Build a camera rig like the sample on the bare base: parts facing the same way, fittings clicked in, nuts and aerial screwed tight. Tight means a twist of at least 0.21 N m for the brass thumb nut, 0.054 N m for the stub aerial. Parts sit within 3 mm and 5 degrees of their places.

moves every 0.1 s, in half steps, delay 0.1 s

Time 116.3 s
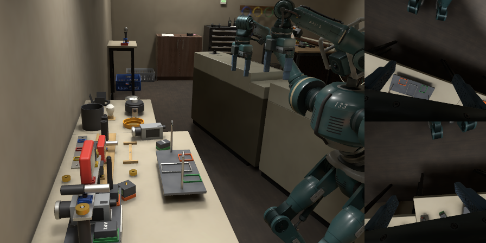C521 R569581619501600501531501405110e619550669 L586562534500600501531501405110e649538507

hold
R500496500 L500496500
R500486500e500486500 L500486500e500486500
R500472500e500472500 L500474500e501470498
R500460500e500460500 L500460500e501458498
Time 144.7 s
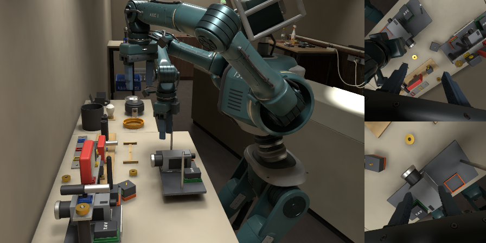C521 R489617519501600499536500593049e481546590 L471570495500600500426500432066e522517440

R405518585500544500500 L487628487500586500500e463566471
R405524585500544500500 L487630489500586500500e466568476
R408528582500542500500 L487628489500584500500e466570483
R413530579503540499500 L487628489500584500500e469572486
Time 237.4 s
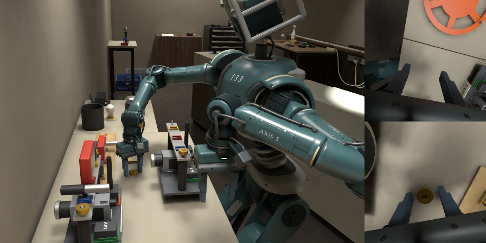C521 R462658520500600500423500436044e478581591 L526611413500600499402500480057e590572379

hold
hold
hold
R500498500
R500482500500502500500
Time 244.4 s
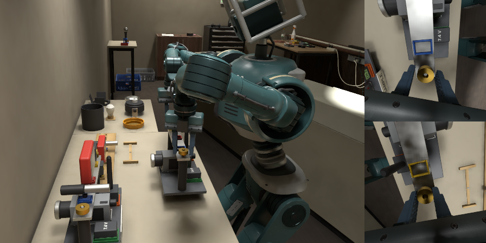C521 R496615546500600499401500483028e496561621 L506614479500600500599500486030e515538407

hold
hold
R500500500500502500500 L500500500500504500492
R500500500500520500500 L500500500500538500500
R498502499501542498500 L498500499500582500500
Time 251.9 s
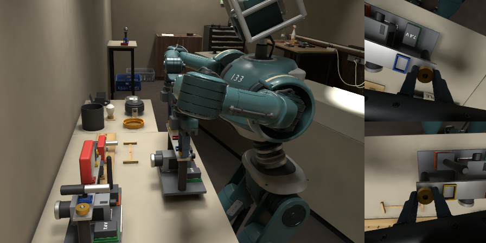C521 R496615546501600499516499401029e496564621 L506615479500600500509500400028e512548405

R497500501501618498500e503490503 L497500501500616500500
R497500501501618498500 L497500501500614500500
R497500501501618498500 L497500501500616500500e497508501
R497500501501618498500 L497500501500616500500
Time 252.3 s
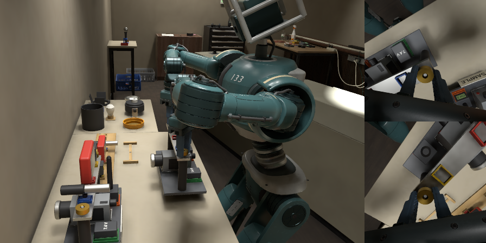C521 R496615546501600499437499422029e496563622 L506615479500600500433500426028e512551404

R497502501501616496500 L497500501500616500500
R497502501501616496500 L497500501500616500500
R497502501501618496500e501492503 L497500501500616500500
R497500501501618498500 L497500501500616500500
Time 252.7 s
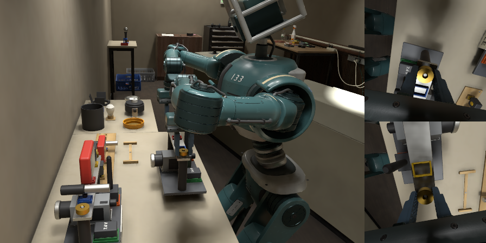C521 R496615545501600499400500494029e496562622 L506615479500600500400500501028e511555404

R497500501501618496500 L497500501500616500500e498510499
R499500502501618496500 L497500501500614500500
R499500502501618496500 L497500501499616502500
R499500502501616498500e504492501 L499500502499616502500e496510501
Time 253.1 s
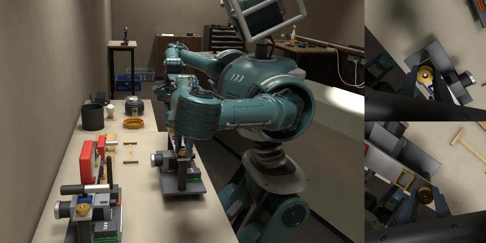C521 R496616546500600499422501563029e496561621 L506615479500600500426500567028e511557404

R499500502501616498500 L497500501500616500500
R499500502499618497500 L499500502500616500500
R499500502499616496500 L497500501498616499500e497504503
R499500502499616496500e504492499 L497500501499616502500
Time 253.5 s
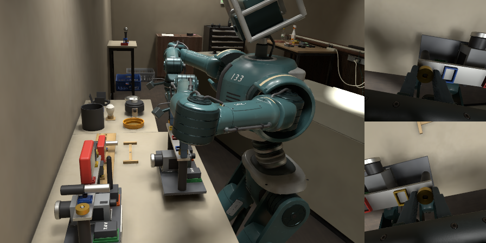C521 R496616546500600499495501600029e496560621 L506615479500600500500500600028e510559404

R499500502501616498500 L497500501499616502500
R499500502503616499500 L497500501500616500500
R499500502501616498500 L497500501500616500500
R500502500501608498500 L498500499499608502500
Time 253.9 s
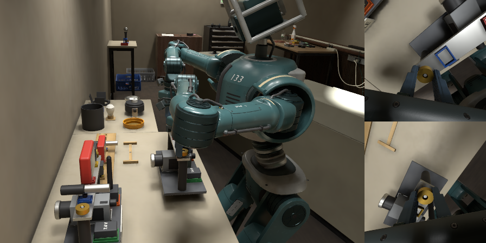C521 R496616546501600499571500571028e497559622 L506615479500600500575500567028e510561404

R498500499501568498500e499492497 L498500499500568500500
R498500499501526498500 L498500499500526500500
hold
hold
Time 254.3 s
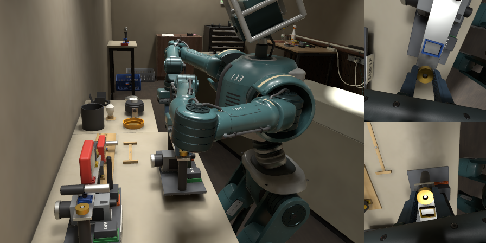C521 R496616546500600499596500527028e497558622 L506615479500600500598500521028e510563404

R498500499500454500510 L497500501499454502510e499488502
R498500499500408500500 L497500501499408502500
R500502500500386500500 L498500499500384500500
R500500500499384502500e500502500 L502500501500384500500
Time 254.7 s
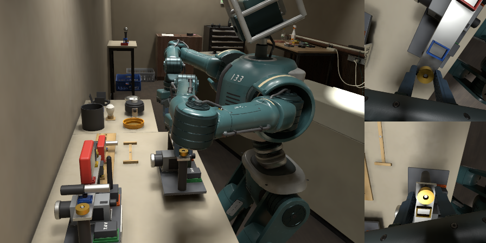C521 R496616546501600499577500564038e496559621 L506615479499600499581501559038e510561404

R500500500499384504500 L502500501500384500500e501486498
R502500501499384502500 L502500501502384501500
R502500501499384502500 L500500500502384501500
R500500500499384502500 L501500498500386500500e503488499
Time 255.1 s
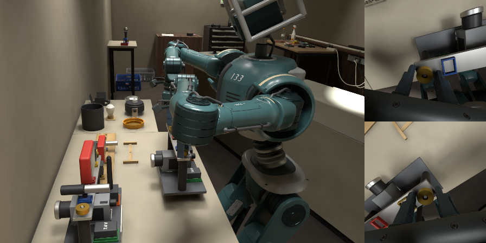C521 R496616546501600499515501599038e496559622 L506615479500600500520500598038e510559404

R499500502499384502500 L500500500500384500500
R500500500499384502500 L500500500500384500500
R500500500499384502500e500502500 L500500500500384500500e502484501
R500500500499384502500 L500500500500384500500
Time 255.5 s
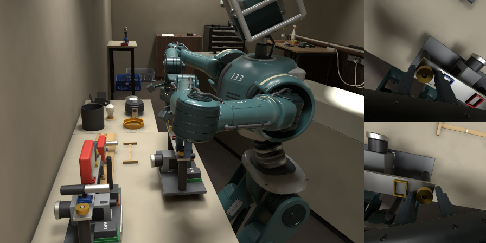C521 R496616546501600499436501577038e496561622 L506615479500600500441500581038e510558404

R500500500499384502500 L500500500500384500500
R500500500499386502500 L500500500500386500500
R498500499499386502500e501502503 L500500500500386500500e502484501
R500500500497384501500 L500500500502384501500
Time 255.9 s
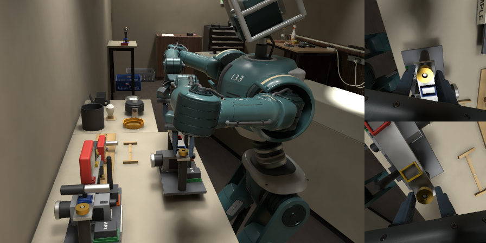C521 R496616546501600500400501505038e496562621 L506615479500600499401500511038e511555404

R500500500497384501500 L500500500502384501500
R500500500499384502500e500502500 L500500500500384500500e503484499
R500500500499384504500 L500500500500384500500
R500500500499384504500 L500500500500384500500
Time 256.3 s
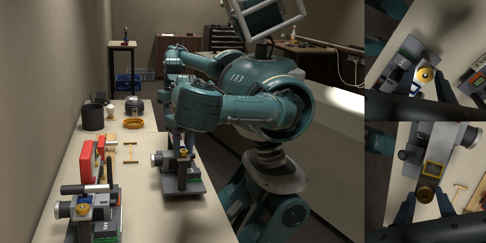C521 R496616546501600499437500422038e496563622 L506615479500600500433499426038e512551405

R500500500499384502500 L500500500500386500500e503482503
R500500500499384502500 L500500500500386500500
R500500500499384502500e500498500 L500500500502384501500
R500500500501386503500 L500500500502384501500
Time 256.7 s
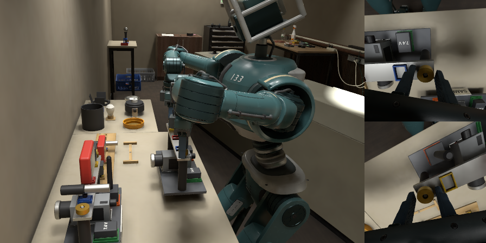C521 R496616546501600499506499400038e496564622 L506615479500600499499499400038e512548405

R500500500501384503500 L500500500500384500500
R500502500499384502500 L500500500500384500500e504478508
R499500502497384501500 L500500500500384500500
R500500500499400502485 L502498501500400500485
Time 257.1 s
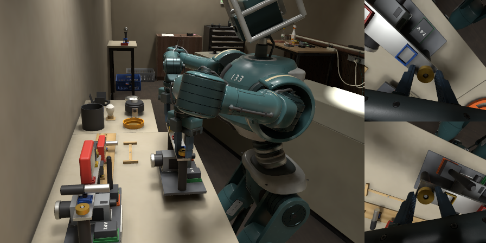C521 R496616546501600499578499437038e496565621 L506615479500600499574500432038e513545406

R500500500500478500500e501496503 L500500500500478500500
R500500500500562500500 L498500499500562500500
R498500499500606500500 L498500499500606500500
R498500499501616498500 L498500499500616500500e497514495
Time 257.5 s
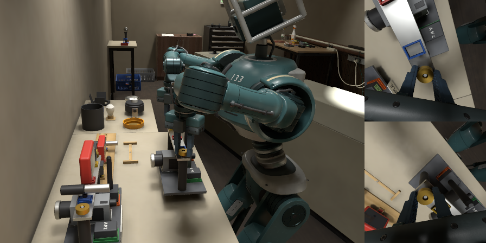C521 R496616546501600499589499454029e496565622 L506615479500600499586500448029e513544406

R497500501501618498492 L498500499500616500491
R496500501501618498500e502488501 L498500499500616500500
R496500501501618498500 L497500501500616500500
R496500501501618498500 L497500501500616500500
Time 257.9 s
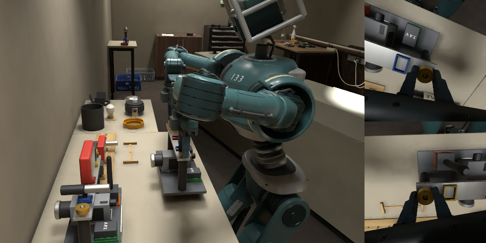C521 R496616546501600499526499403029e496564622 L506615479500600500519500402029e512548405

R496500501501618498500 L497500501500614500500e499512497
R496500501501618498500 L497500501500616500500
R497500503501618498500 L497500501500616500500
R497500503501618498500e503490499 L497500501498616499500
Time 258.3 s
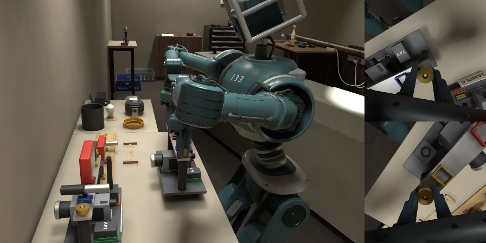C521 R496616545501600499437500422029e496564622 L506615479500600500432500427029e512552404

R497500503501618498500 L497500501498616499500
R497500503501618496500 L497500501500616500500
R497500503501618496500 L497500501500616500500e499512497
R497500503501616496500 L497500501500614500500
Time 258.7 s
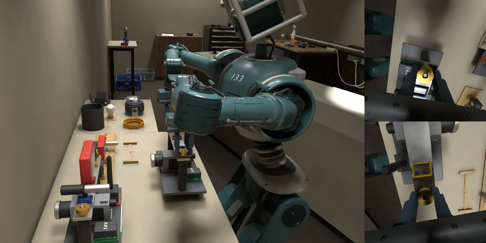C521 R496616545500600498401500484029e496562622 L506615479500600500400500491029e511555404

R499500504501616496500e503490499 L497500501500614500500
R499500504501618496500 L499500502500616500500
R499500502501618496500 L499500502500616500500e499504502
R499500502501618496500 L499500502498616499500
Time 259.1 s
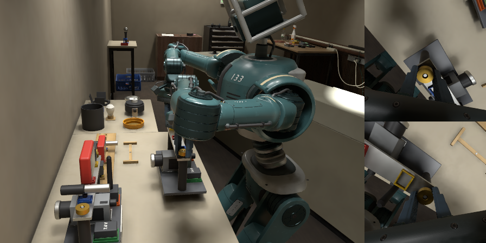C521 R496616545500600499422501562029e496561622 L506615479500600500426500567029e511557404

R499500502501618496500 L499500502498616499500
R499500502501616498500e502490501 L499500502500616500500
R499500502501616498500 L499500502500616500500
R499500502501616498500 L499500502500616500500
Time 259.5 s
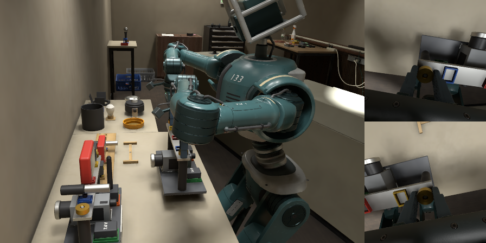C521 R496616546501600499495501600029e496560621 L506615479500600500501500600029e510559404

R499500502501616498500 L499500502500616500500e498508499
R499500502501616498500 L497500501498616499500
R500500500501614496500 L497500501498616499500
R500500500499608496500 L498500499499608502500
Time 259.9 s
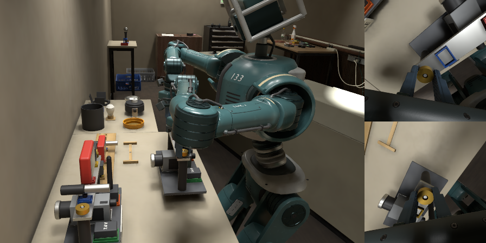C521 R496616546500600499578501563029e497559622 L506615479500600500581500558029e510562404

R498500499501570498500 L498500499499568502500
L497500501500526500500
hold
hold
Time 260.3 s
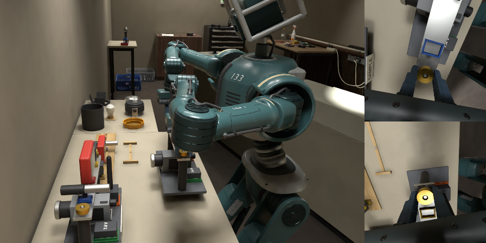C521 R496616546500600499596500527028e496559621 L506615479500600500598500521029e510563404

L500500500500500500500
hold
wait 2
R498500499498454499510 L498500499500454500510
R498500499499408502500 L498500499500408500509
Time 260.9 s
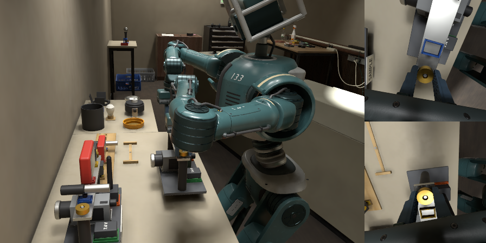C521 R496616546501600499593500537035e496559622 L506615479500600500595500532029e510563404

R500500500499386502500 L498500499499386502500
R502500501499384502500e500502500 L500500500502384501500e503488503
R500500500499384502500 L502500501502384501500
R500500500499384502500 L500500500500384500500
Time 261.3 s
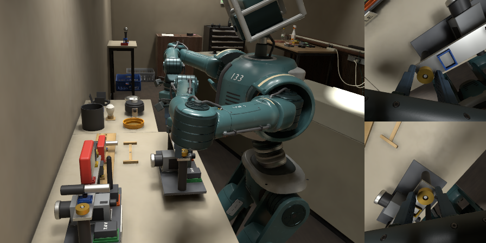C521 R496616546501600499535501594038e496561622 L506615479500600500541500591038e510561404

R500500500499384502500 L500500500500384500500
R500500500499384502500e502500501 L500500500500384500500e500484500
R500500500499384504500 L500500500500384500500
R500500500499384504500 L500500500500384500500
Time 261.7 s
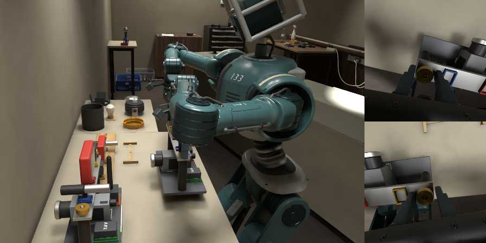C521 R496616546501600499463501593038e496561622 L506615479500600500469500595038e510560404

R500502500499384502500 L500500500500384500500
R500500500499384502500e500502500 L500500500500384500500
R500500500499386502500 L500500500502386501500
R500500500499386502500 L500500500502386501500e504484501
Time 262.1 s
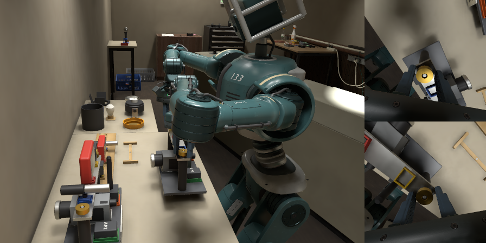C521 R496616546501600499406501535038e496562622 L506615479500600500409500541038e510558404

R500500500499384502500 L500500500500384500500
R500500500499384502500 L500500500500384500500
R500500500499384502500e500498500 L500500500500384500500
R500500500499384502500 L500500500500384500500
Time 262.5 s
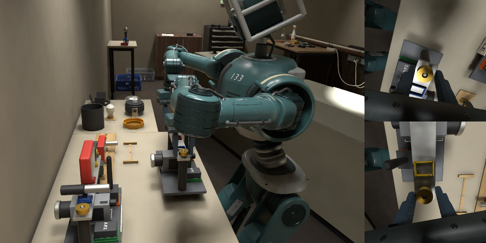C521 R496616546501600499416500445038e496563621 L506615479500600500413499450038e511555404

R500500500499384502500 L500500500500384500500e501484503
R500500500499386502500 L500500500500386500500
R500500500499384502500 L500500500502386501500
R500500500499384502500 L500500500502384501500e504486501
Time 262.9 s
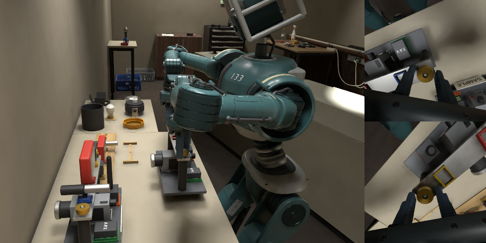C521 R496616546501600499485499401038e496564621 L506615479500600500478499402038e511552404

R500500500499384502500 L500498500500384500500
R499500502499384502500e501500503 L500500500500384500500
R500500500499384502500 L500500500500384500500
R500500500499386504500 L500500500502386501500
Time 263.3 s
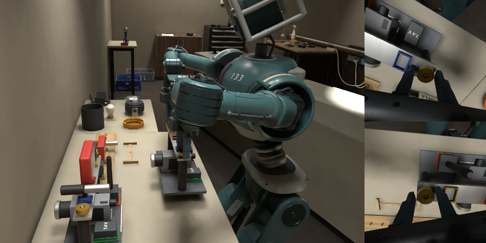C521 R496616546501600499555499416038e496565621 L506615479500600499549500413038e511550405

R500500500499386502500 L500500500502386501500e506482502
R500500500499400502485 L500500500500400500485
R500500500500476500500e500498500 L500500500500476500500
R500500500500560500500 L500500500500562500500
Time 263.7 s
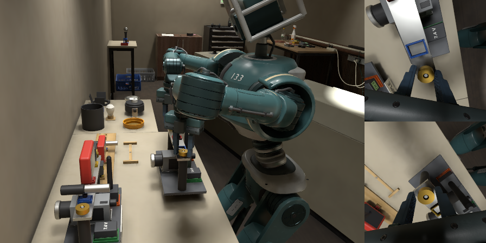C521 R496616546501600499595499469038e496566621 L506615479500600500593500463029e512547405

R500500500501606498500 L498500499500608500500
R500500500501616498500e501490503 L498500499500616500500
R500500500501616498500 L498500499500616500492
R497500501501616498500 L498500499500616500500e499512497
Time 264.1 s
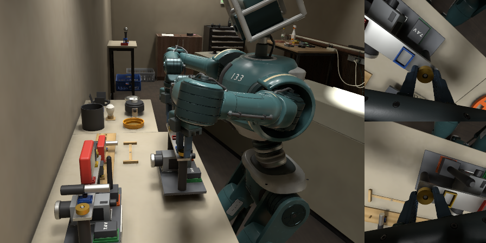C521 R496616546500600499554499416029e496565621 L506615479500600500548500412029e512550405

R497500501501616496500 L498500499500616500500
R497500501501616498492 L497500501500616500500
R497500501501616498500 L497500501500614500500e498510499
R497500501501616498500 L497500501500616500500
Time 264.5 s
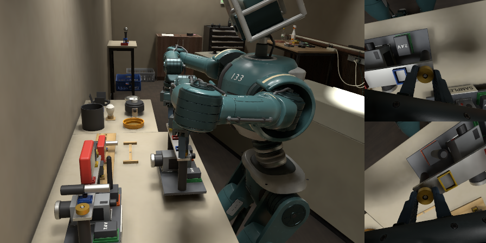C521 R496616546501600499474499403028e496564621 L506615479500600500467500406029e511553404

R497500501501616498500e501490498 L497500501500616500500
R497500501501616498500 L497500501500616500500
R497500501501616496500 L497500501499614502500
R497500501501616496500 L497500501499616502500
